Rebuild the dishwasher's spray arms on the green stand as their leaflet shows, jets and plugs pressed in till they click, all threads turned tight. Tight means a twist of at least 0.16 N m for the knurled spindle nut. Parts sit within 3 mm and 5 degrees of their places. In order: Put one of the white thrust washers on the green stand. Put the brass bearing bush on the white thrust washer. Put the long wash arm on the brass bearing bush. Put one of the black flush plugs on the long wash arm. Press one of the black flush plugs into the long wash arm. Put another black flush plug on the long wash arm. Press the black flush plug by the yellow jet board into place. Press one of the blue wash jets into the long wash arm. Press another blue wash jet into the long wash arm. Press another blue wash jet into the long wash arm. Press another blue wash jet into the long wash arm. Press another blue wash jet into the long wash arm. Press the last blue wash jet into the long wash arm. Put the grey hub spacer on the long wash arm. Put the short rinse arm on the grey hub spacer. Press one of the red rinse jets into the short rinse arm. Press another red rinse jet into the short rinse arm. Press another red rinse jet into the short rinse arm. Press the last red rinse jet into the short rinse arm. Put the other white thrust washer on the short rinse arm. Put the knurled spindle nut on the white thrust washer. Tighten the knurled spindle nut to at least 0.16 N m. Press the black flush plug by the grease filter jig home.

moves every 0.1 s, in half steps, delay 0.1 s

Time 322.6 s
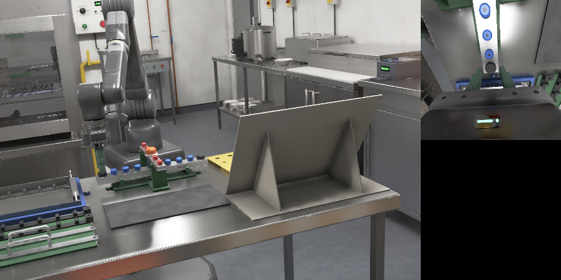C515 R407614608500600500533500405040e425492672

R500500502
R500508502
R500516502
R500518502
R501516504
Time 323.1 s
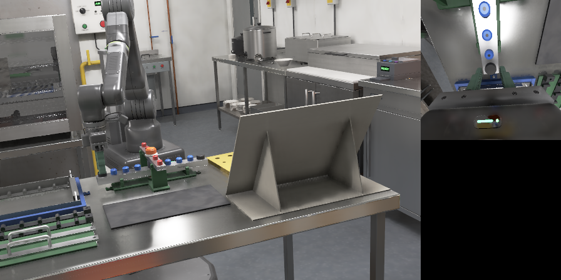C515 R407616608500600500533500405040e425492671

R501510504
hold
hold
hold
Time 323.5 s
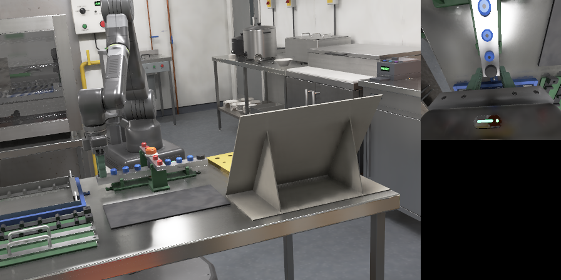C515 R407619608500600500533500405040e425493669

R502498502500500500460
hold
hold
hold
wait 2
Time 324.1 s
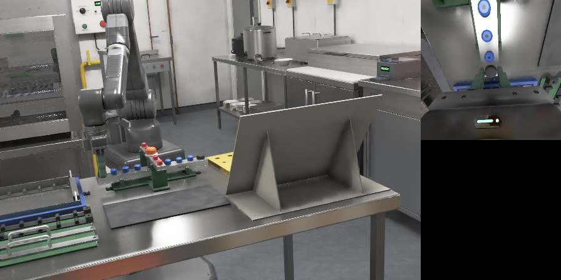C515 R407619608500600500533500405027e425493669

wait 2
R500492502
R500488502
R500490502498500502500
hold
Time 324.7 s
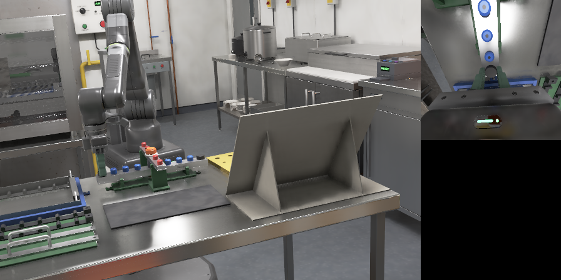C515 R407618608500600500533500405026e425493670

R500494502500500500500
hold
hold
R500500502
R500506502500500500514
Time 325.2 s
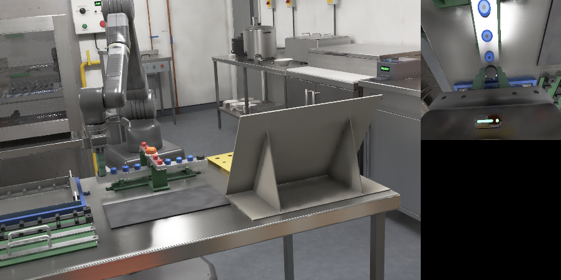C515 R407618608499600500533500405026e425493670

hold
hold
hold
hold
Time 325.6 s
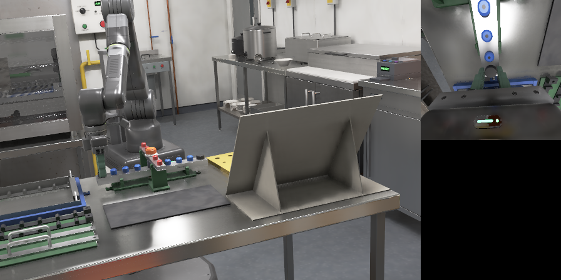C515 R407619608500600500533500405039e425493670

hold
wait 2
R500486502
R500470502
R500448502
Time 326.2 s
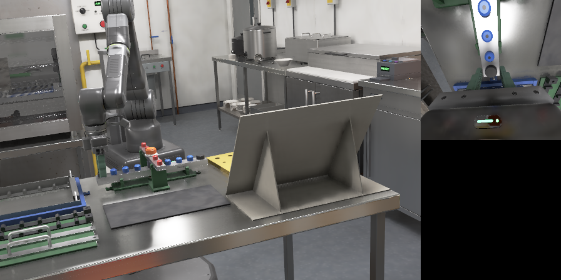C515 R407618608499600500533500405040e425493670

R501432504
R505422505
R513420505
R524422509
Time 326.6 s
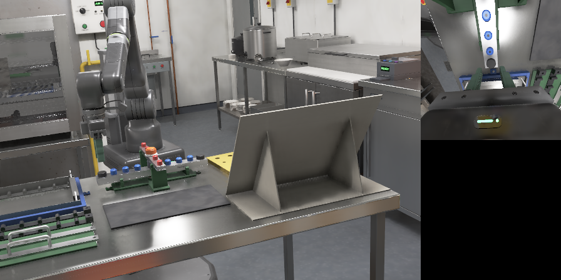C515 R408604608500600500533500405040e425488679

R535424513
R542426516
R544428517
R544430517
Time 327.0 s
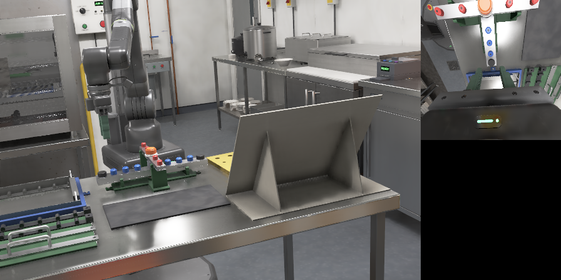C515 R415587610499600500532500405040e427484691

R540436516
R529452510
R520470506
R511484504
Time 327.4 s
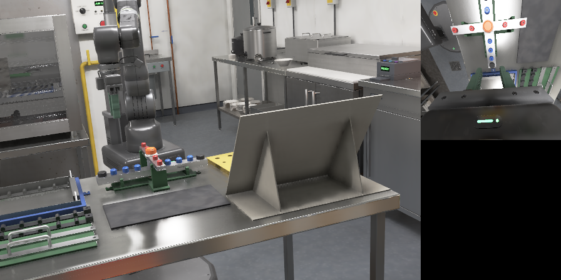C515 R423574613499600500533500405040e429481699

hold
hold
hold
hold
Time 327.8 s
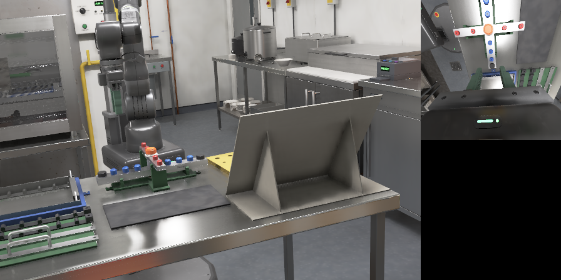C515 R424572614499600500533500405040e429481701

hold
hold
hold
hold
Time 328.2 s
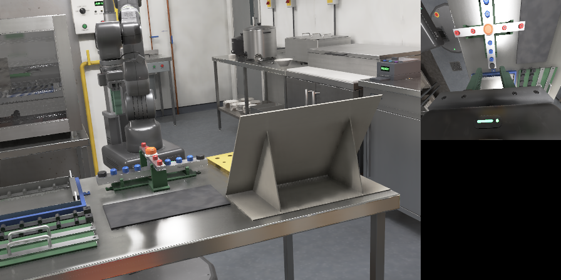C515 R424572614499600500533500405040e429481700

hold
hold
hold
hold
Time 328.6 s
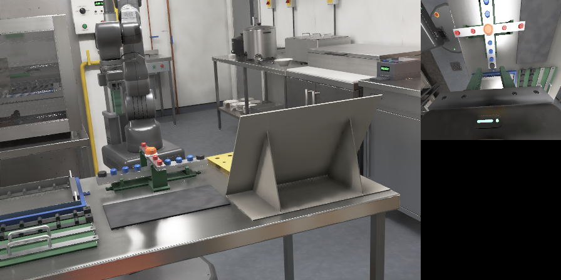C515 R424572614499600500533500405040e429481700

done
